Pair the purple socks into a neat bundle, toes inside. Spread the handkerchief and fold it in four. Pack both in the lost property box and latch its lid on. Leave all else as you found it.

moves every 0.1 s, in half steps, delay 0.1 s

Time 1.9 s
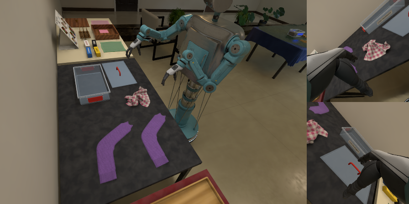C544 R476669562500600500417500444096t515488623i521606624m504606625e544644624 L547670482500600500583500556096t515512623i521394624m504394625e622667477

hold
R498500486500500502500t500506501i500494501m500494500 L496500483500500502500t500494501i500506501m500506500e498500475
R497502463497498504500t500511501i500489501m500488500 L490502460497502504500t500489501i500511501m500512500e498498447
R497504439495496505500t500511501i500488501m500488500 L484502431497504506500t500489501i500512501m500512500e505496438
R496504421495496507500t500512500i500488500m500488500 L479502412497504508500t500488500i500512500m500512500e513494439
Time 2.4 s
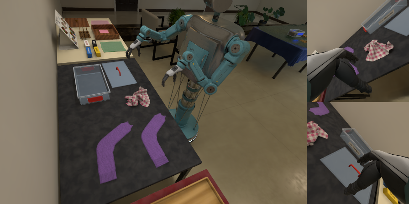C544 R475669555498600498418497443083t515498624i521595626m504596625e542646621 L545670474498600499584502554082t515502624i521405626m504404625e622666469

R495506410495496509500t500512500i500489500m500488500 L474502401495504509500t500488500i500511500m500512500e516490421
R494506406493496509500t500512500i500489500m500488500 L473504395492504511500t500488500i500511500m500512500e517480397
R494506404493496509500t500512500i500489500m500488500 L474504391494504511500t500488500i500511500m500512500e522476406
R494504402493496509500t500501500i500500499m500499500 L474502391494504511500t500499500i500500499m500501500
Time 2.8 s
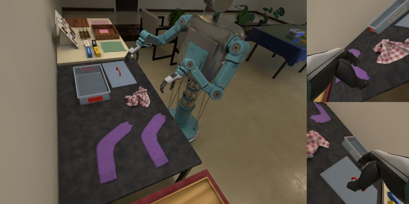C544 R474671535492599494420489441055t515512624i521581626m504581625e537652608 L540671452491599495585511552054t515488624i521419626m504419625e626663451

R494504404493496509500t501511499i500493499m500497499 L473502393495504509500t500489499i500507499m500503499
R494506404493496509500t500501500i500497500m500497500 L474504391495504509500t500499500i500503500m500503500
R494506404493496509500t500504500i500495500m500495500 L475504393494504511500t500496500i500505500m500505500
R495504408493496509500t499501500m500496500 L475504397494504511500t500499500i500502500m500504500
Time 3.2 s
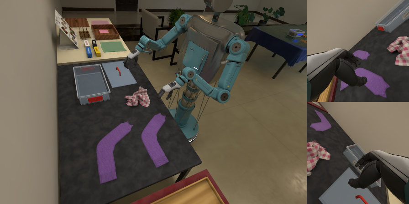C544 R473672514486598488422482440045t515517624i521576625m504578625e534656592 L534672429484598491586518548045t515483624i521424625m504423625e629658440

R496504421495496509500t501514498i500491499m500497499 L479502410495504509500t501486498i500509499m500503499
R495504435495496507500t500501500i500499500m500498500 L483502425495504507500t500499500i500501500m500502500
R496502457t500507499i500495500m500496500 L489502452497502506500t500492499i500506500m500504500
R499502482498500502500t499495501i500504501m500500501 L495500479t499505501i500496501m500500501
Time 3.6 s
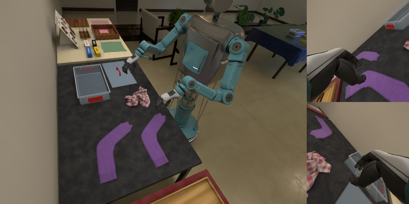C544 R472672499481597485425476439034t515524624i521571625m504573625e533657581 L530672412478597489586524546033t516476624i521429625m504427625e630655434

hold
Ri500503500
hold
hold
hold
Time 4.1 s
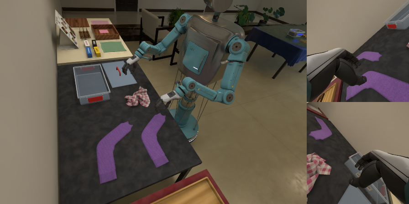C544 R472672500481597484425475439040t515520624i521574625m504575626e533657581 L530672412478597489586525546040t515480624i521425626m504425626e630655434

hold
R500498500e498506500 Le499502494
Re494510499 L500498500e497508492
R500498500e492516497 Le495514493
Re490518497 Le493518493
R500498500e488522496 Le491522491
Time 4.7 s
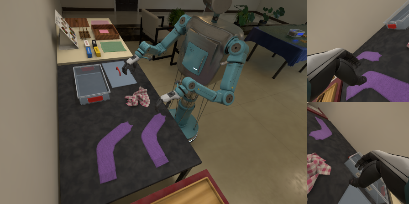C544 R472672500481597484425475439040t515520624i521574625m504575626e532660581 L530672412478597489586525546040t515480624i521425626m504425626e629657433

Re485526494 Le490524488
Re483530493 Le488528486
Re481532491 Le484530484
R500498500e477532491 Le482532483
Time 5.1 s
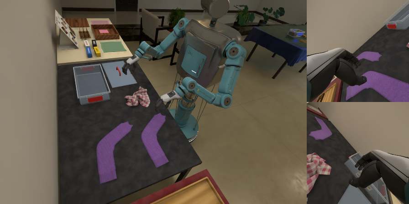C544 R472672500481597484425475439040t515520624i521574625m504575626e529666579 L530672412478597489586525546040t515480624i521425626m504425626e627663430

Re477534489 L500498500e480532485
Re478532487 Le480532485
Re478532487 Le480530485
Re476530486 Le478530483
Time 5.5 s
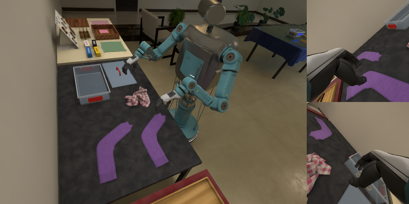C544 R472672500481597484425475439040t515520624i521574625m504575626e524673576 L530672412478597489585525546040t515480624i521425626m504425626e623670426

Re474530486 Le476530482
Re474530484 L500500500e476530482
Re474530482 Le474530484
Re474530482 Le474528484
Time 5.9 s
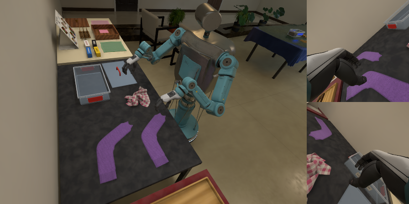C544 R472672500481597484425475439040t515520624i521574625m504575626e518679573 L530672412478597489585525546040t515480624i521425626m504425626e618677423

R500502500e476526484 L500502500e476526484
Re480520487 Le480520487
Re483516489 Le483516489
Re487512490 Le487512492
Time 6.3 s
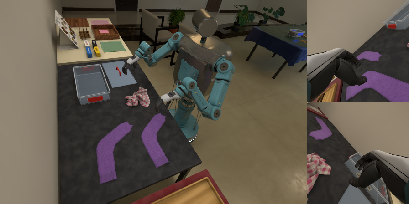C544 R472672500481597484425475439040t515520624i521574625m504575626e514684570 L530672412478597489586525546040t515480624i521425626m504425626e613681420

L500502500
Re494506497 Le494506497
R500502500
hold
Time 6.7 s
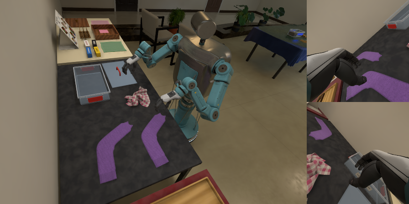C544 R472672500481597484425475439040t515520624i521574625m504575626e512685569 L530672412478597489585525546040t515480624i521425626m504425626e612682419

hold
hold
hold
hold
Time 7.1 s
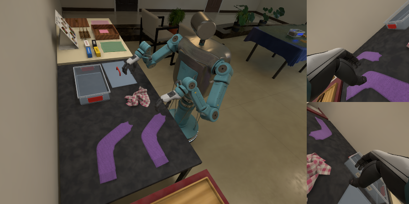C544 R472672500481597484425475439040t515520624i521574625m504575626e512685569 L530672412478597489585525546040t515480624i521425626m504425626e612682419

Le513482478
Le529460454
L500500500e536444445
Le536438447
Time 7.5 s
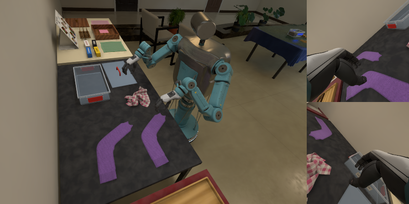C544 R472672500481597484425475439040t515520624i521574625m504575626e512685569 L530672412478597488585525546040t515480624i521425626m504425626e617675412

Le534434450
Le528434458
Le526434463
L500500500500502500500e521434469
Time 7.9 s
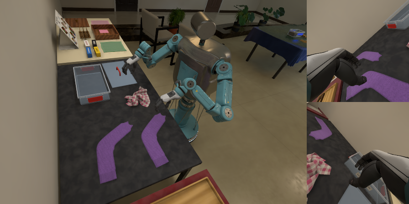C544 R472672500481597484425475439040t515520624i521574625m504575626e513685569 L530672412478597488585525546040t515480624i521425626m504425626e623661402

Le518436474
Le515436478
L500500500e511442483
Le507464491
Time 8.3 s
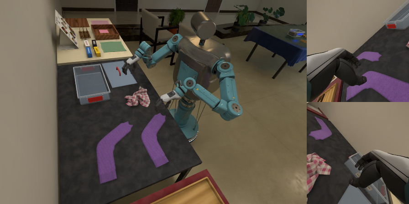C544 R472672500481597484425475439040t515520624i521574625m504575626e513685569 L530672412478597488586525545040t515480624i521425626m504425626e626648398

L500500500
hold
hold
hold
B500503498
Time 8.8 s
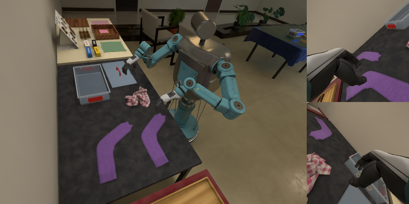C544 R472672500481597484425475439040t515520624i521574625m504575626e513685569 L530672412478597488586525545040t515480624i521425626m504425626e627647397

B502510494
B503518489
B505527485
B506535480
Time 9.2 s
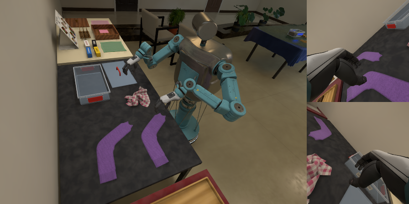C544 R474672497481597485423475441040t515520624i521574625m504575626e517685565 L529672408478597489587525542040t515480624i521425626m504425626e625647390

B508542475
B509548471
B511554468
B512558465
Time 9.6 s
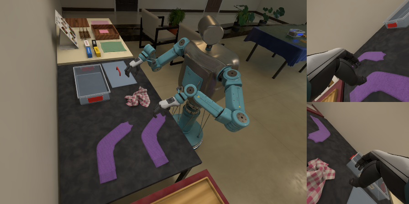C544 R480672489479597487418475449040t515520624i521574625m504575626e528685554 L526672395477597491591525533040t515480624i521425626m504425626e621647370

B512562463
B512565462
B513566461
B514566460
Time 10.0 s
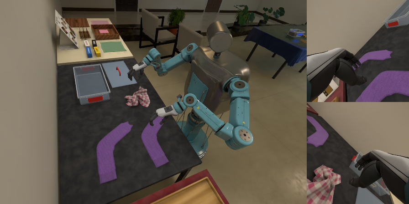C544 R486672479478597489413475458040t515520624i521574625m504575626e542685537 L522672381476597494594525524040t515480624i521425626m504425626e612647343

B514565461
B513564462
B512561464
B511557466
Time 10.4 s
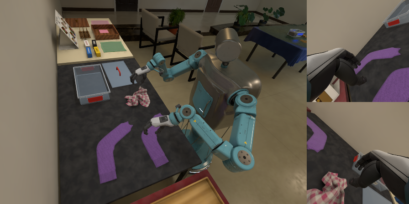C544 R491672468477597492408475469040t515520624i521574625m504575626e553685519 L515672365475597497596525512040t515480624i521425626m504425626e600647318

B510552469
B509546472
B507539476
B506532481
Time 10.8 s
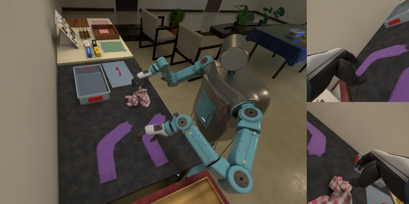C544 R493672459476597494406475477040t515520624i521574625m504575626e560685504 L508672355475597499597525504040t515480624i521425626m504425626e589647300

B504524486
B503516491
B501507496
hold
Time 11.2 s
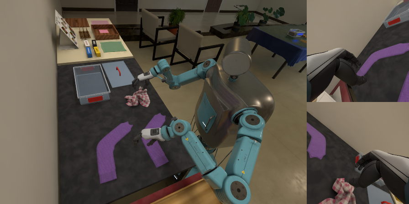C544 R494672456476597495405475480040t515520624i521574625m504575626e562685499 L506672351475597500597525501040t515480624i521425626m504425626e585647294

hold
hold
hold
hold
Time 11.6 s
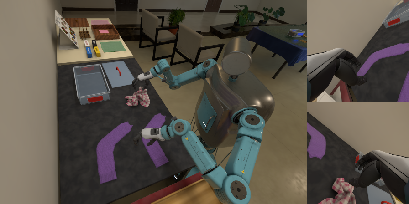C544 R494672456476597495405475480040t515520624i521574625m504575626e562685499 L506672352475597500597525501040t515480624i521425626m504425626e585647294

hold
R493512479500506498500 L483512489500500498500
R484524457499514494500 L464524481501500494500
R477534436499520492500 L450536470499498490500
R473540425499522490500 L440540465499498490500
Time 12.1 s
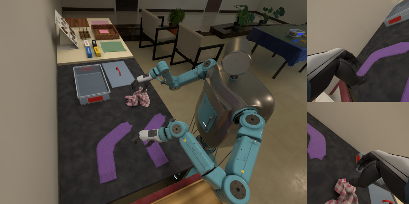C544 R492676450479598496403478487040t515520624i521574625m504575626e560685492 L501676349478598500598522501040t515480624i521425626m504425626e583648296

R470546417499524490500e474490431 L435546462499500490500
R469548410499526490500e465472446 L431548462501500490500
R469548410498528490500e460460454 L429548459501498490500
R468548414498528488500e464458440 L429548459499498490500
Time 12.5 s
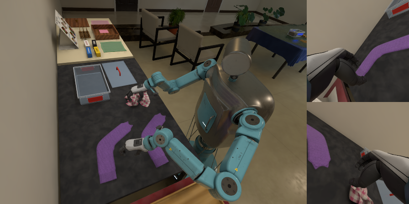C544 R486686432486599499401486505040t515520624i521574625m504575626e553680479 L487685341487599500599513502040t515480624i521425626m504425626e577650301

R468550414498528488500e476466418 L429550459500498488500
R468550412498526490500e481460410 L429550459500498488500
R472550417498524490500e479448422 L433550464499498490500
R474552427499522492500e478440432 L442552467499498492500
